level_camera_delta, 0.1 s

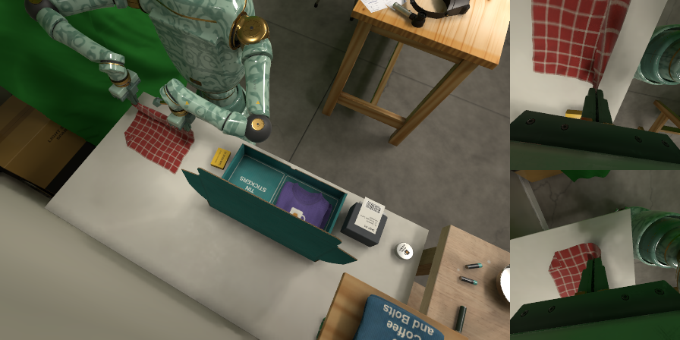R -467 981 719, 0 100 1, 48 -1 88, 2. L -241 980 597, 1 100 1, 46 -1 89, 2. Base. Camera 1864, 2 92 39, 100 -2 0

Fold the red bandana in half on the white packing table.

R492509488500500500498 L494509488500500500498
